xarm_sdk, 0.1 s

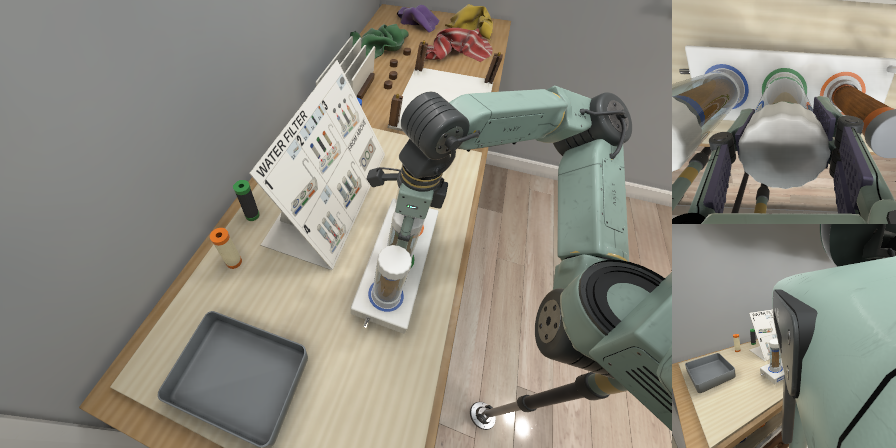R 536 90 159, 0 1 -100, 62 -79 0, 57. Base. Camera 299 396 685, 50 -31 -81, -55 -84 -2
arm.set_servo_cartesian([536.3, 90.3, 159.5, -179.7, -0.2, 38.2])
arm.set_gripper_position(403)
base.move(0.0, 0.0, 0.0)

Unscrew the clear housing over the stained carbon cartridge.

arm.set_servo_cartesian([536.0, 91.2, 159.5, -179.7, -0.2, 68.7])
arm.set_gripper_position(340)
base.move(-0.1, -0.2, 0.0)
